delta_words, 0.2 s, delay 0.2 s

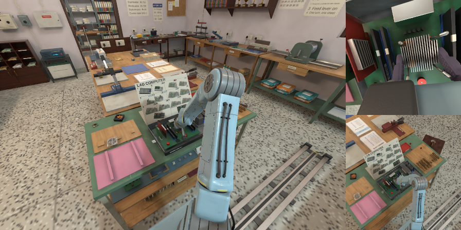R 21 612 651, -26 85 46, 86 -1 51, 61. Base. Camera 666, 0 62 79, 100 0 0

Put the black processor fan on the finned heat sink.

R up 1 near 1 tipaway 0 open 11
